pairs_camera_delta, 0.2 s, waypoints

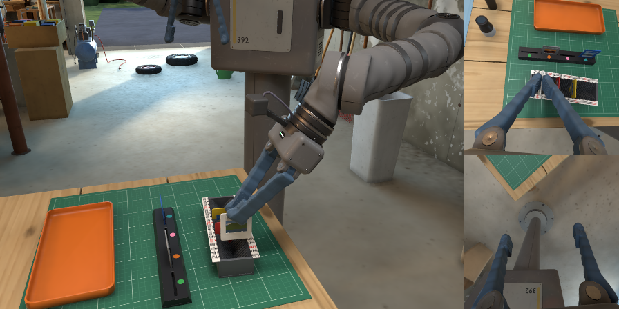R -85 -279 941, 0 91 41, -98 -8 19, 124. L 9 90 611, -60 76 25, -14 -41 90, 0. Camera 436, 0 -91 -41

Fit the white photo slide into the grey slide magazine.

L: position x=-3 y=+6 z=+3 rotation rx=-0.1 ry=+0.1 rz=+0.1 grip=-1
